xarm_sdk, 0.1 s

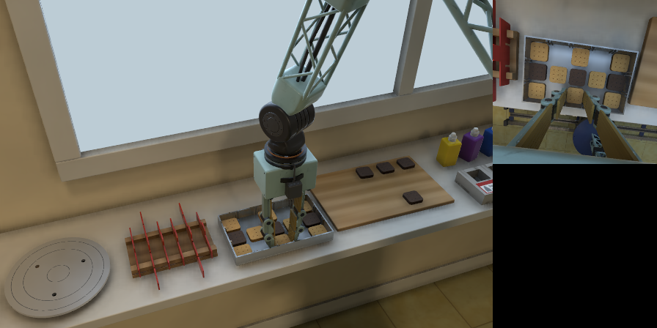R 616 307 33, 0 0 -100, -1 -100 0, 45. Camera -145 655 873, 76 -26 -60, -33 -94 -1
arm.set_servo_cartesian([615.8, 307.2, 33.4, 179.8, 0.0, -0.6])
arm.set_gripper_position(220)

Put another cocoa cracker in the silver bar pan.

arm.set_servo_cartesian([616.7, 305.9, 53.2, 179.8, -0.1, -0.6])
arm.set_gripper_position(249)
